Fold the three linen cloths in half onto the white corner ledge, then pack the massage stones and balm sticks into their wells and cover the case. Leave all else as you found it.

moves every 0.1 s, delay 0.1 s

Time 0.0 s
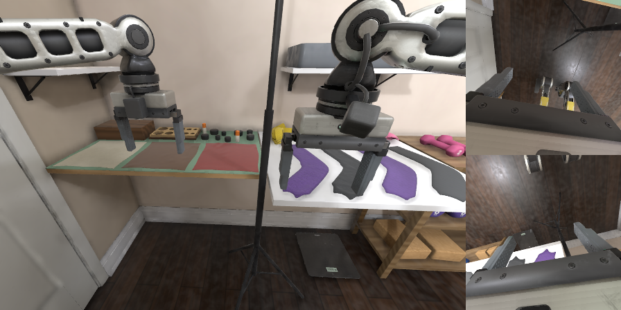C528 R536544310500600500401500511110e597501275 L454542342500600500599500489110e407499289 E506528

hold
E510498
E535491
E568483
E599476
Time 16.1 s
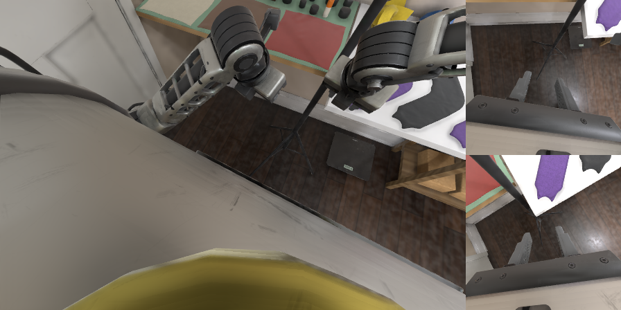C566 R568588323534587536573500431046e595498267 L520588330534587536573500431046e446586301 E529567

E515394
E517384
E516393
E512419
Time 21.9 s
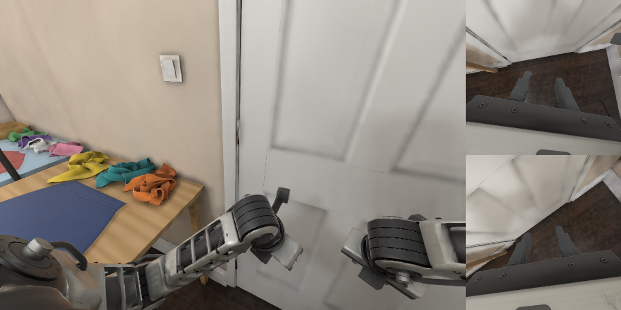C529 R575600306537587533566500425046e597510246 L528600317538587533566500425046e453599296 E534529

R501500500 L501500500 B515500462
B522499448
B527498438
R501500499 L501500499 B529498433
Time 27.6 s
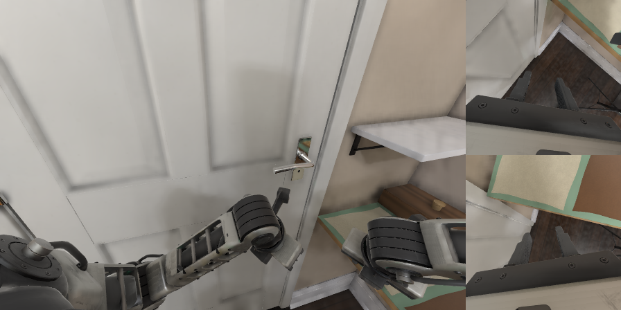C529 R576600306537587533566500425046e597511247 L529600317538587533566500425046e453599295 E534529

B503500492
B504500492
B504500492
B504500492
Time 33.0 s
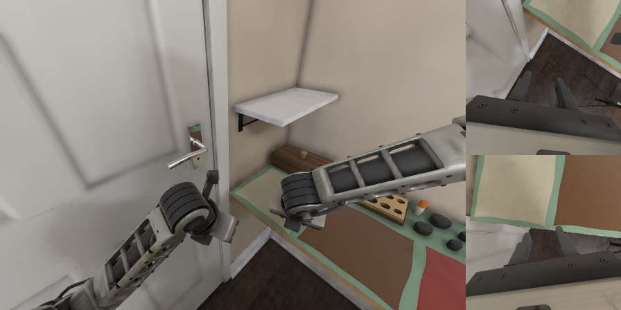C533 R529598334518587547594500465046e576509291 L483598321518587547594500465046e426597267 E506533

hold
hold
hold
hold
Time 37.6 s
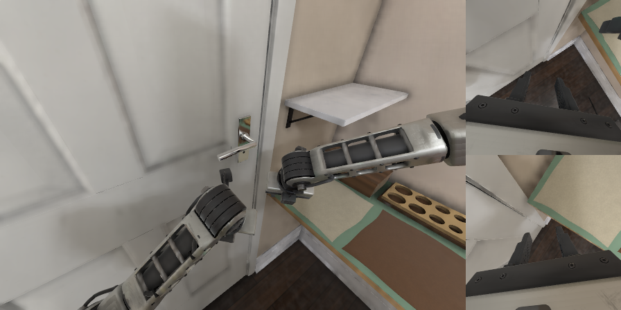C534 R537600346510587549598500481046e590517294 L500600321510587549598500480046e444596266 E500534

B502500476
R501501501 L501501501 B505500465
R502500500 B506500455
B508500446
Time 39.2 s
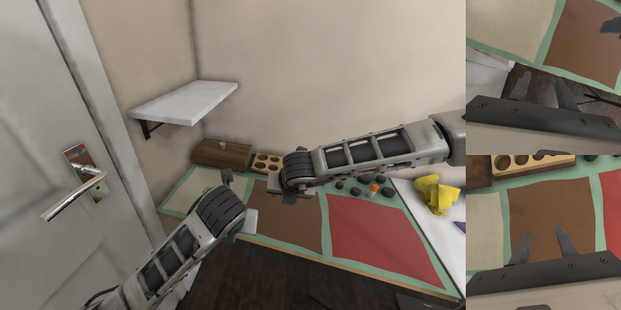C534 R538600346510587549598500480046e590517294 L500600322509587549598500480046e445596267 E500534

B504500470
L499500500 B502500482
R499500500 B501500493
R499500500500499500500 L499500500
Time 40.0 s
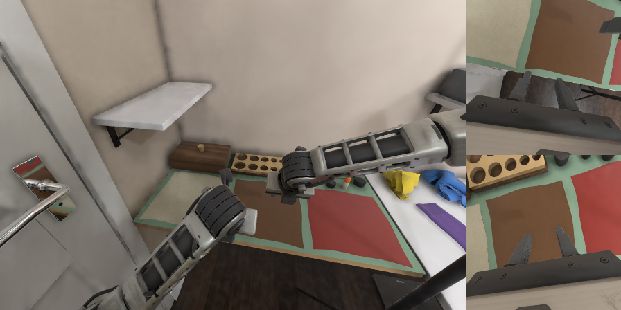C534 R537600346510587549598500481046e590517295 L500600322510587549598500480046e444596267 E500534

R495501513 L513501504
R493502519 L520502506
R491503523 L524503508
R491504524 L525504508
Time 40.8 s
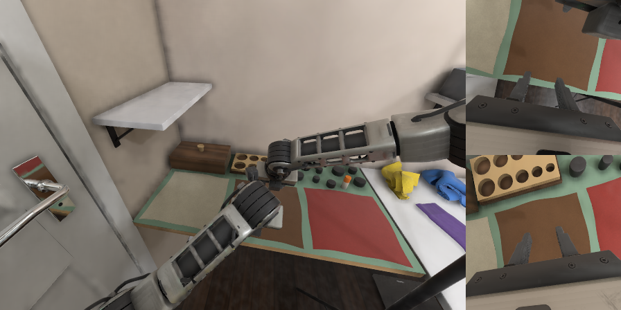C534 R532604363510587548598500480046e578523301 L516604327509587549598500480046e457592270 E500534

R497510516e487508505 L513510508
R497510515501500500500e486507505 L510511508
R499511513 L507511509501501500500
R501513511 L505512509
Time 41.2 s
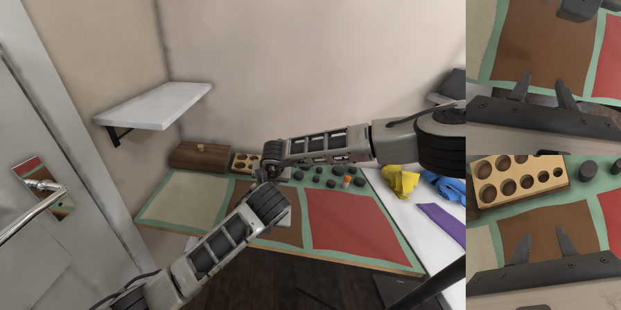C534 R530609371510587549598500479046e573527303 L522609332510587549598500479046e460591271 E500534

R501515510 L503515508
R501518509 L502518508
R502520507500501500500 L501520507
R501518505 L500518506
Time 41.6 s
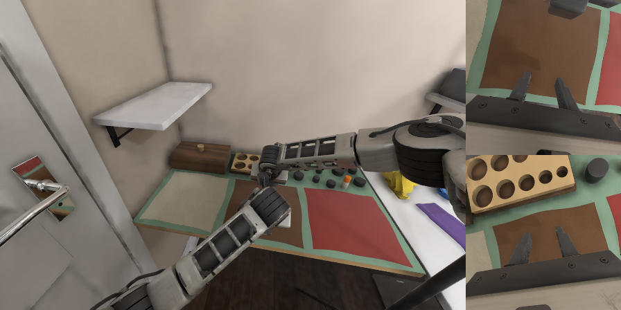C534 R531616374511587549598500479046e570533303 L523616335511587549598500479046e460592271 E500534

R501513503 L500514504
R500507501
L500502500
R500500500
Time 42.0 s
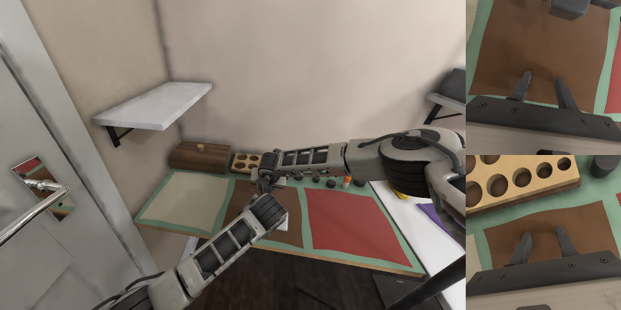C534 R531620375511587549598500479046e568536303 L523620336511586549598500479046e459592270 E500534

hold
hold
R500501501 L500501501
R500502501 L500503501
R500503501 L501503502
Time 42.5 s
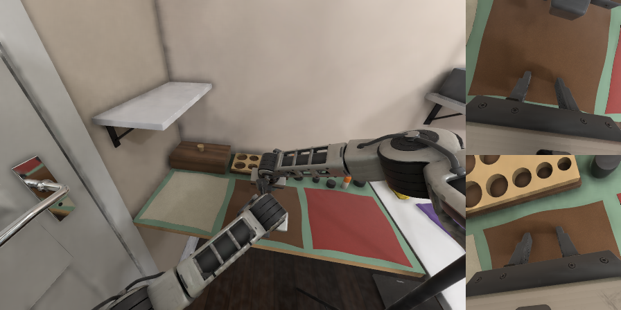C534 R531621375511587549598500479046e568536303 L523621336511586549598500479046e459592270 E500534

L501503502
R500501501 L501503502
L500503502
R500501501 L500503502
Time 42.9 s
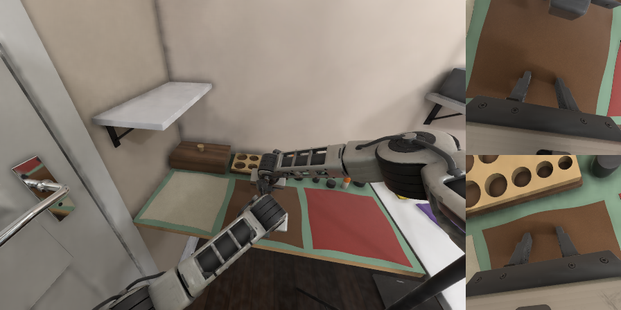C534 R531621376511587549598500479046e568537304 L523622337511586549598500479046e460592270 E500534

R501501501 L500503502
R501502501 L500504502
hold
R500502501
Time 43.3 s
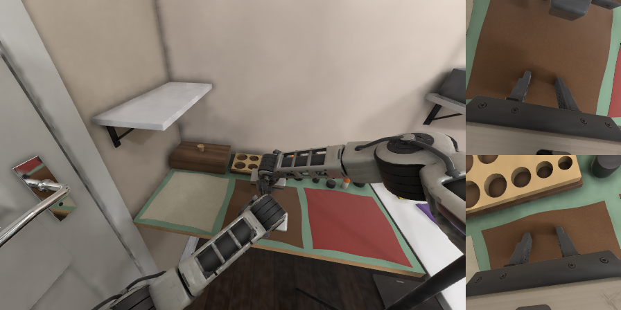C534 R531622376511587549598500479046e568538304 L523622338511586549598500479046e460592271 E500534

hold
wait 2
R500501501
R500502501
R500503501
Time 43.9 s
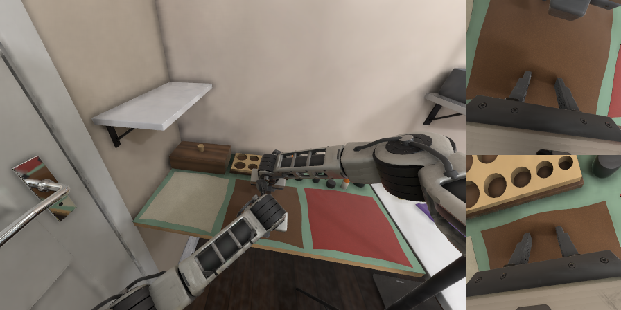C534 R531622377511587549598500479046e567538304 L523622338511586549598500479046e460592271 E500534

hold
hold
R501503502
hold
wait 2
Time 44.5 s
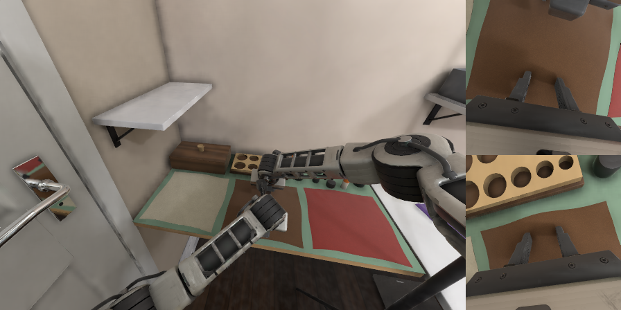C534 R531622377511587549598500479046e567538304 L523622338511586549598500479046e460592271 E500534

hold
R501503501500500500493 L500504501500500500493
hold
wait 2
R500503501500500500496 L499504501499500500496
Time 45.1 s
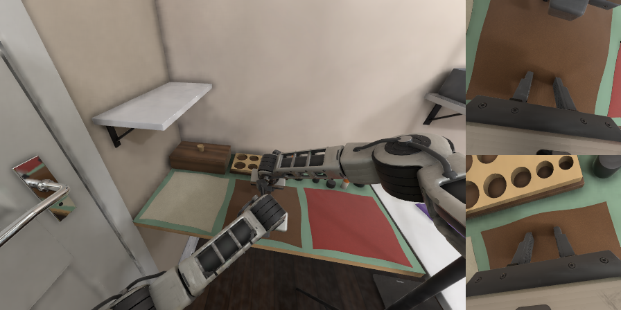C534 R531622377511587549598500479039e567538304 L523622338511586549598500479039e460592271 E500534

hold
hold
hold
R501503500500500500495 L500504501500499500494
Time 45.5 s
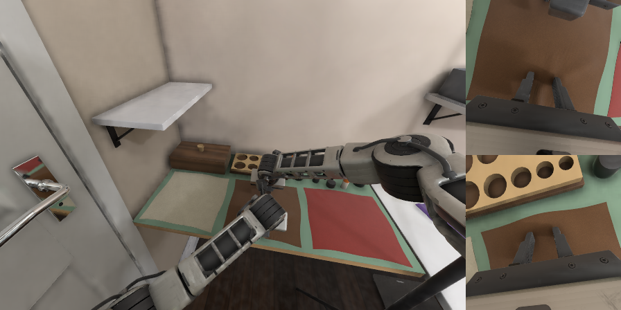C534 R531622377511586549598500479031e567538304 L523622338511586549598500479030e460592271 E500534

hold
hold
hold
R500503500499500500495 L500504500499501500496
hold
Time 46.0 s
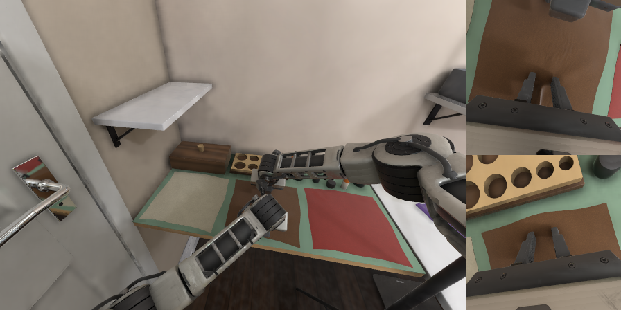C534 R531622377511586549598500479026e567538304 L523622338511586549598500479027e460592271 E500534

hold
R500503500500500500500
R500503500500500500495 L499504500499500500494
hold
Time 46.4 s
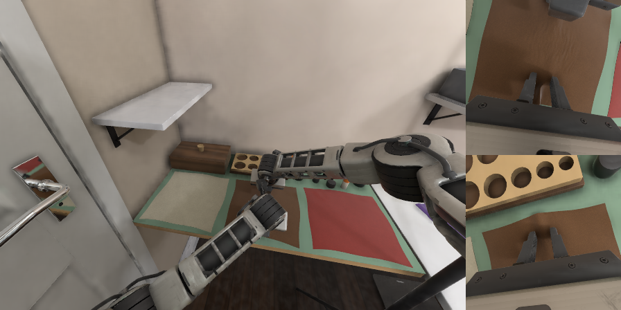C534 R531622377511586549598500479022e567538304 L523622338511586549598500479021e460592271 E500534

hold
L500504500
R501503500500500500495 L500504500500500500496
hold
hold
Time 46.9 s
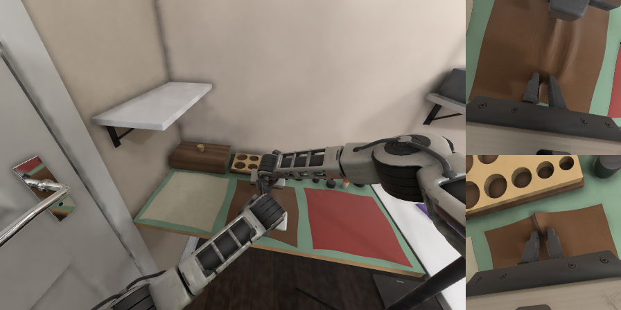C534 R531622377511586550598500479017e567538304 L523622338511586550598500478018e460592271 E500534

hold
R501503500499500500495 L500504500499500500494
hold
hold
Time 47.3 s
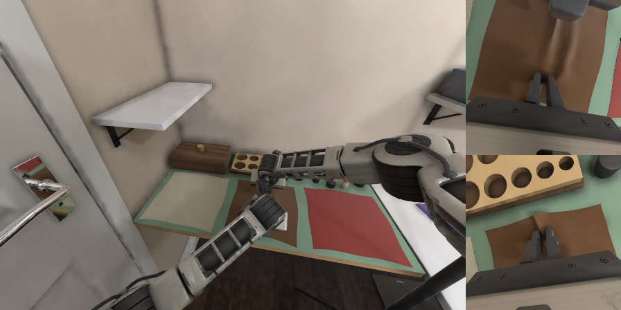C534 R531622377511586549598500479012e567538304 L523622338511586549598500478012e460592271 E500534

hold
R500503500500500500497 L499504500499499501497
R500503500500500500505 L499504500499499501497
hold
hold
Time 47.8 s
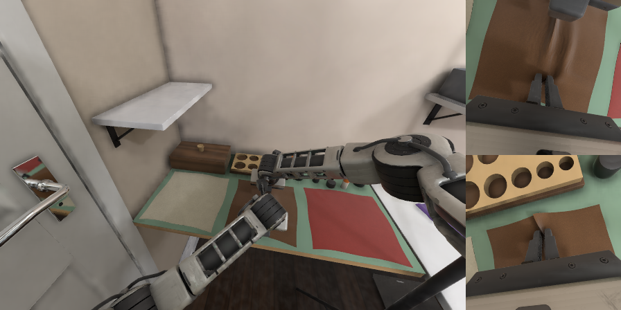C534 R531622377511586549598500479008e567538304 L523622338511586549598500479009e460591271 E500534

R501503500499500500505 L499504500500500500497
hold
L499504499499500500503
hold
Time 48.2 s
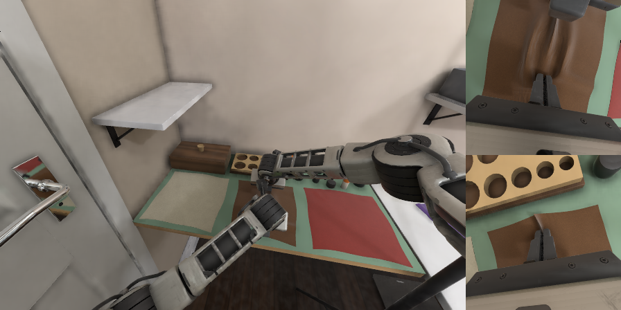C534 R531622377510587549598500479003e567538304 L523622338511586550598500479004e460592271 E500534

R500503500500500500490 L499504500499500501495
hold
hold
hold
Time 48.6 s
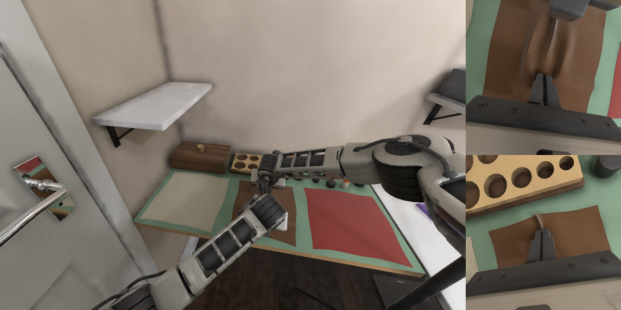C534 R531622377510586549598500479002e567538304 L523622338511586549598500479004e460592271 E500534

hold
hold
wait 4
R501501500 L499502499
R501495500e500493500 L499497499e499493499
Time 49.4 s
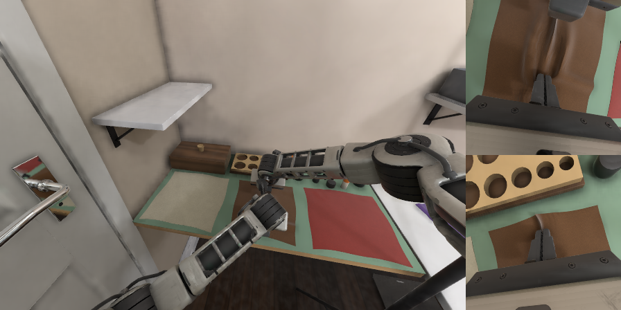C534 R531622377510586549598500479002e567538304 L523622338511586549598500479002e460592271 E500534

R501487500e499485500 L499489500e499484499
R500478500e499479500 L499480500e499479500
R500474500e501476500 L500474499e500479501
R500476501e501478500 L500476500e500480500
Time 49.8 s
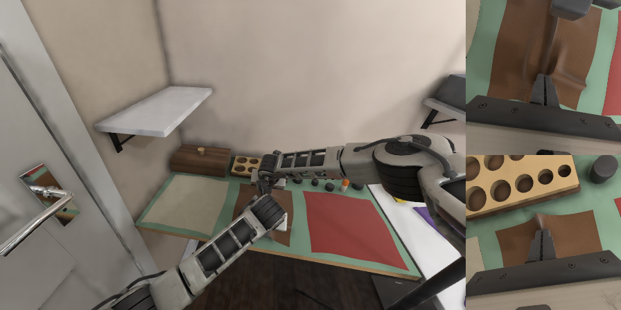C534 R531621377510587549598500479002e568537304 L523622338510587549598500479002e460591271 E500534

R500479500e500480500 L500478500e500480500
R500480500e500481500 L500480500e500480500
R500481500e500481500 L500481500e500480499
R500481500e499480500 L500481500e500480499
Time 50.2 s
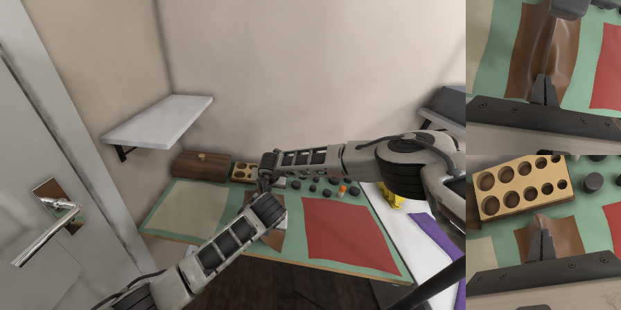C534 R531621377510587549598500479002e568537304 L523621338510587549598500479002e460591271 E500534

R500481500e499480500 L500481500e499480500
R500481500e499481500 L500481500e499480500
R500485500e498484500 L500485500e499481498
R500492501e498490500 L500493500e499488498
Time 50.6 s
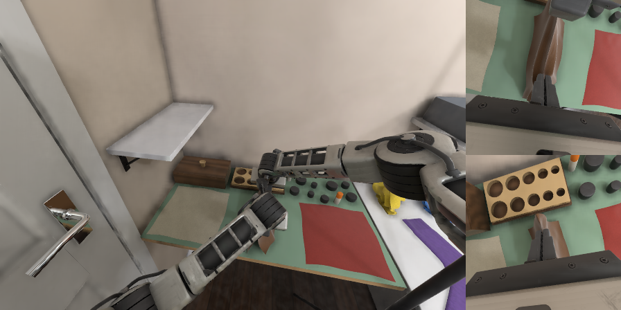C534 R531621377511587549598500479002e567537304 L523622338510587549598500479002e460590271 E500534

hold
R500501500
hold
hold
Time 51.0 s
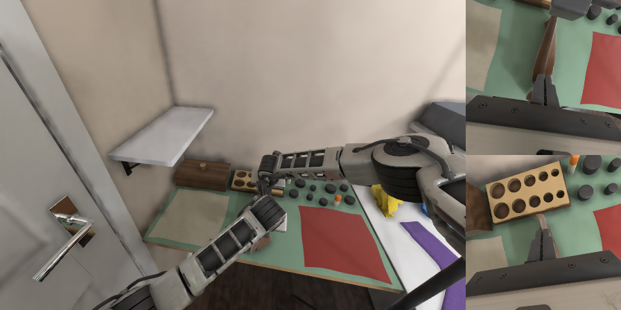C534 R531623377510587549598500479002e567538303 L523623338510587549598500479002e460592270 E500534

hold
hold
hold
hold
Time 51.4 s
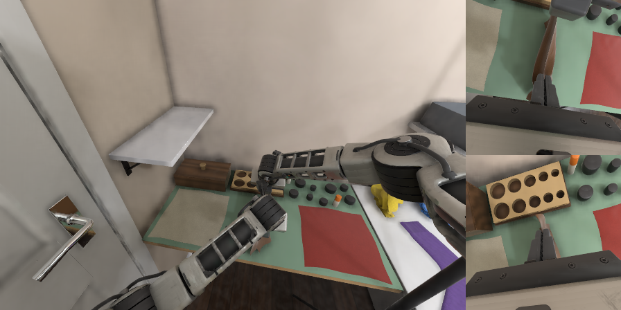C534 R531623377510587549598500479002e567538304 L523623338510587549598500479002e460592270 E500534

hold
hold
R500494500 L500493500
R500487501 L500485500
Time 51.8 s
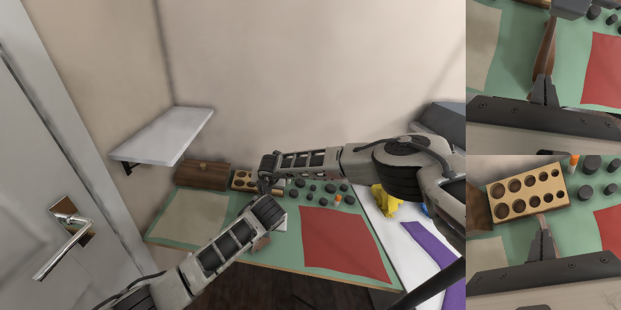C534 R531622377510587549598500479002e567538303 L523622338510587549598500479002e460591271 E500534

R499478502 L499477501
R499473503 L498472503
R499471506500502502500 L497470507501502501500
R499471509501504504500 L496472510501504503500
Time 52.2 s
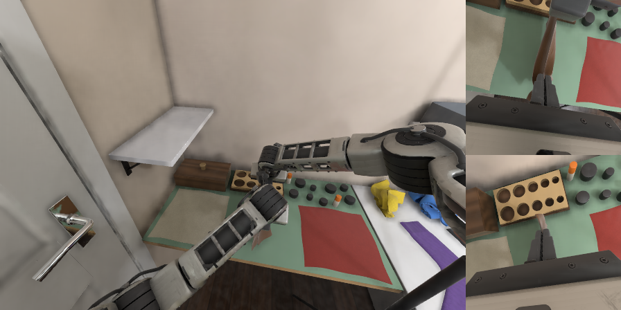C534 R531612378510587549598501479002e569532303 L522612339511586549598500479002e461589274 E500534

R501474513502506505500 L493474514501506505500
R502477516502507505500 L490476518501507506500
R501481516502508506500 L489481519502507507500
R500484515503508507500 L490485518503508508500
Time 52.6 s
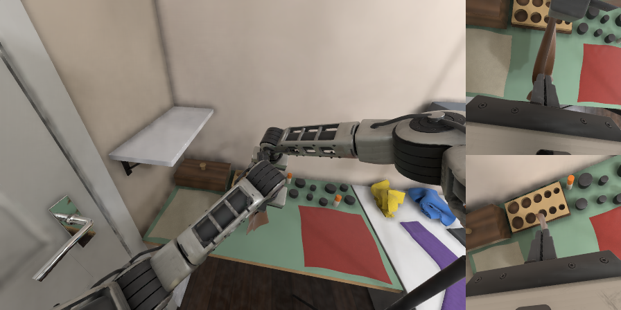C534 R531601384508586550595509470002e569529303 L519601346509586550595508470002e460583281 E500534

R501487514504508508500 L490487518504508508500
R501488514504508508500 L490488517503508507500
R502489513503508508500 L491489517503508507500
R501488513503508508500 L491488517504508508500
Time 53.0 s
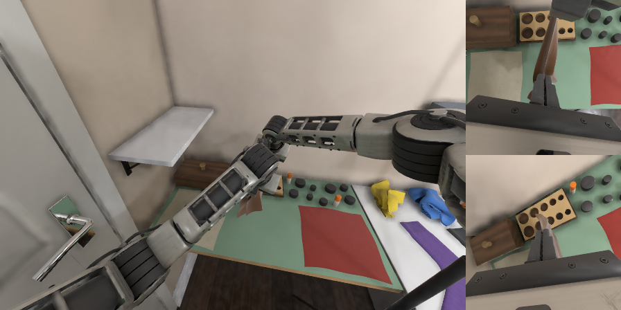C534 R532596390505584553589521459002e569529304 L515596353505585553589520459002e458578287 E500534

R500486513505507508500 L491486517504507509500
R498485513506506508500 L490484517505506509500
R498483513505505508500 L490483516505505508500
R497481512505505509500 L490481515505505509500
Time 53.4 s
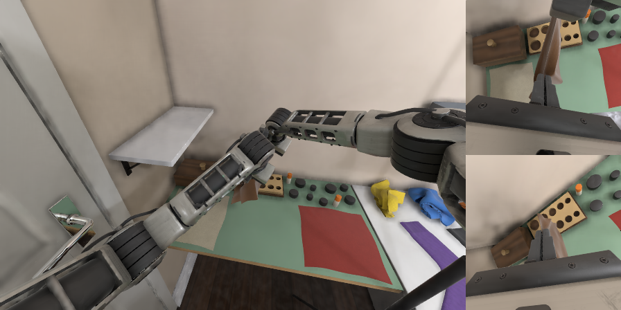C534 R531589396499581559580536452002e569528304 L510588362500581559580536452002e456572291 E500534

R496478511506504509500 L491478513506503509500
R495475511506502509500 L491475511506501509500
R493471511506500509500 L492472510506501510500
R492468511507500509500 L492469510506500510500
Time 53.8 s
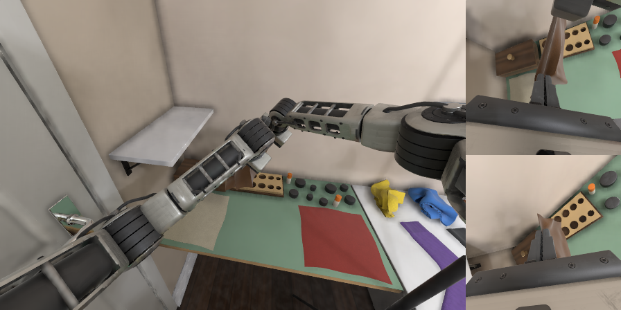C534 R529579400492575565573549452002e571526303 L507579367492575565573549452002e456566295 E500534

R492468509506500509500 L492468509506500509500
R492469509506500509500e502490498 L493468508506500509500e500479509
R492469509506500509500 L492468507506500509500
R492469508506500509500 L492468507505499508500
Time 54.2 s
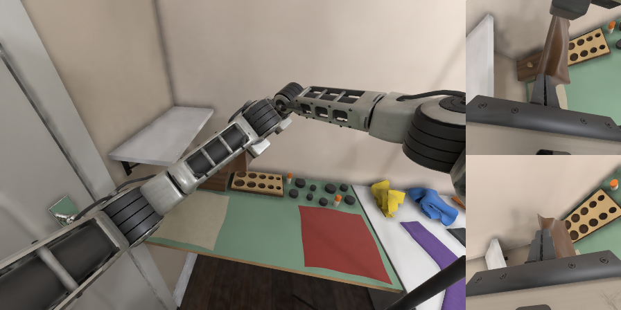C534 R525564404481566572564564458002e572522302 L503564371481566573564564458002e456557299 E500534

R493469507506500508500 L492469507505499508500
R494468507505500508500 L493469507505500508500
R493468506505500508500 L493468505505500508500
R493469505505500508500 L493468504505500508500
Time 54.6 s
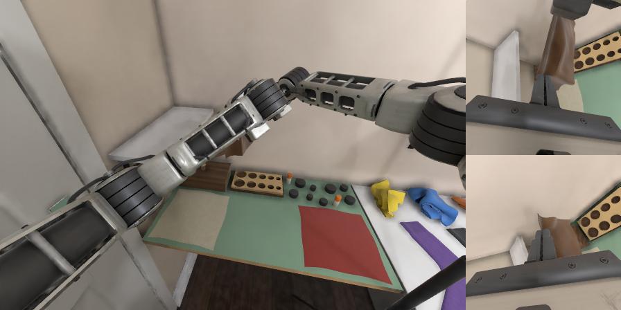C534 R522552407474559577557574463002e572519302 L500552374474559577557573463002e456549301 E500534

R494469504505500507500 L493468503505500507500
R494468504505500507500 L493469503505500507500
R493468504505500507500 L493468503505500507500
R493469503505500506500 L493469503504500507500
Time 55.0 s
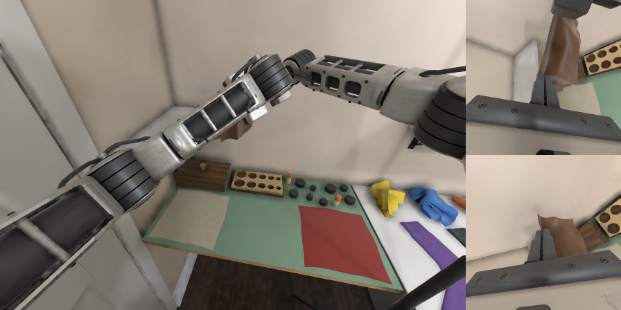C534 R519538409468550581548582469002e572516302 L497538375469550581548582468002e456542303 E500534

R495475502504500505500 L495475502503499505500
R497482502503500504500 L497482501503499504500
R499491501 L499491500
L499497500
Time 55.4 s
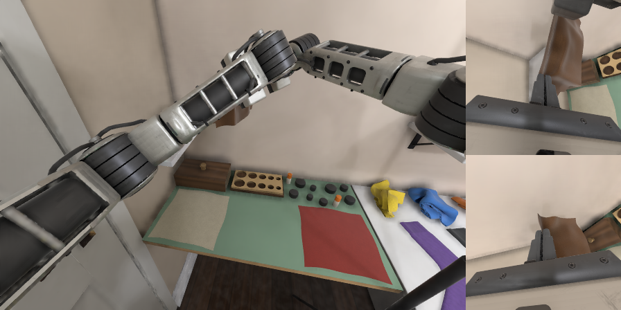C534 R517528410464543583542587473002e571514301 L495528376465544583542586473002e456537303 E500534

hold
R500500501
hold
hold
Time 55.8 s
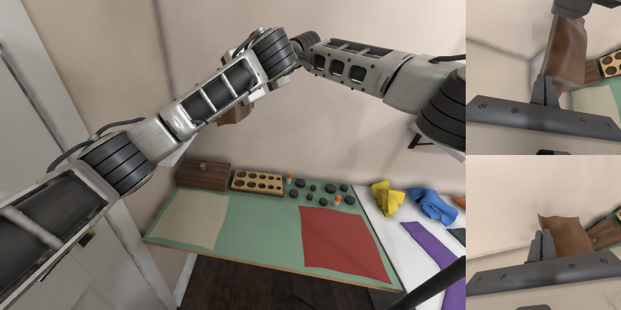C534 R517528410464543583542587473002e571514301 L495528376465543583542586473002e456537303 E500534

hold
hold
hold
hold
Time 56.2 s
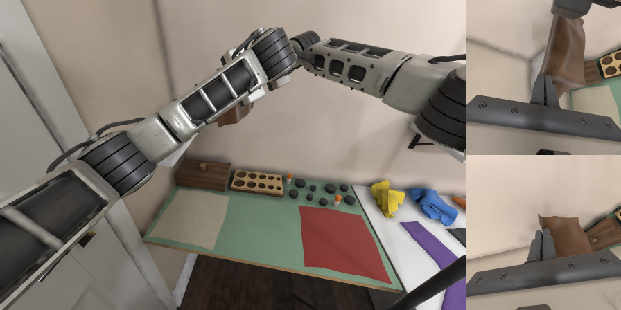C534 R517528410464543583542587473002e571514301 L495528376465543583542586473002e456537303 E500534

hold
L500500500
hold
hold
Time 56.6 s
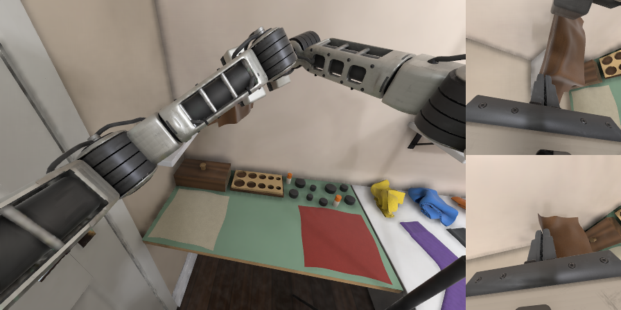C534 R517528410464543583542587473002e571515301 L495528376465544583542586473002e456537303 E500534

hold
hold
hold
hold
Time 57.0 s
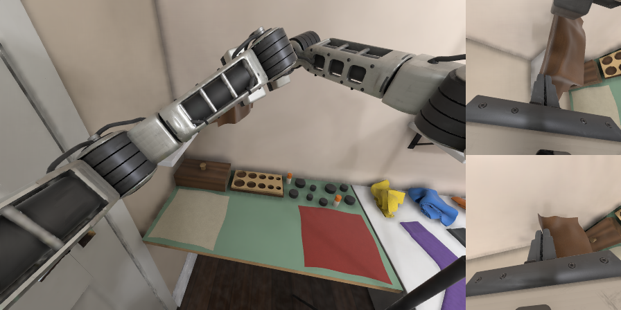C534 R517528410464543583542587473002e571515301 L495528376465543583542586473002e456537303 E500534

hold
hold
hold
Le508509498
Le513518495
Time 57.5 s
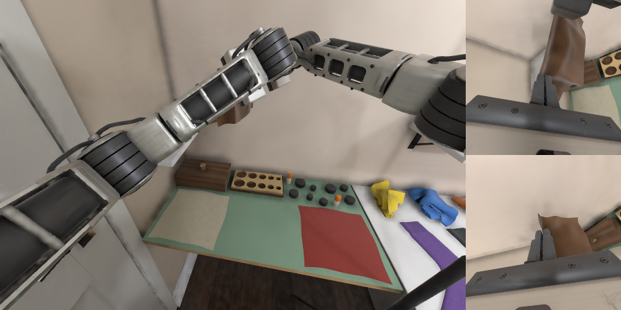C534 R517528410464543583542587473002e571514301 L495528376465543583542586473002e458539303 E500534

Le515519494
Le516517493
Le515514493
hold
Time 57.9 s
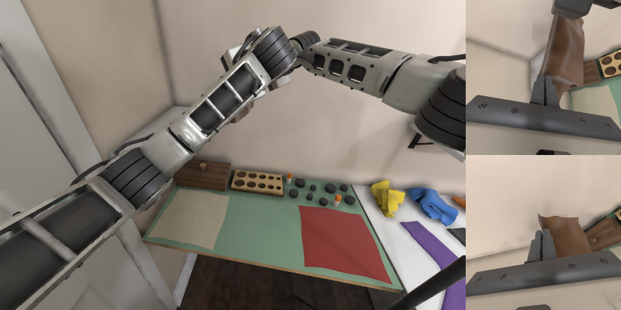C534 R517528410464543583542587473002e571514301 L495528376465544583543586472002e464546300 E500534

hold
hold
hold
B500500501
B500500508
